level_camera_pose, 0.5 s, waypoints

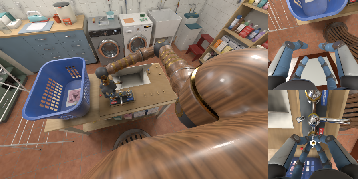R -205 720 395, 0 100 0, -51 0 -86, 20, tips 0 -20 179, 20 -1 180, 0 20 179, -19 0 180. L -586 352 17, 0 100 0, 67 0 74, 60, tips 0 40 178, 40 0 178, 0 -40 179, -40 0 178. Base. Head -28 58. Camera 1658, 0 85 52, 100 0 0
R449680349500600500449500414020t500500500i500500500m500500500r500500500 L354588254500600500567500574060t500500500i500500500m500500500r500500500 B500500500 E500500

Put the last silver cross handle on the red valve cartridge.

R449680349500600500449500414029t500494500i506500500m500507500r493500500 Lm500499500
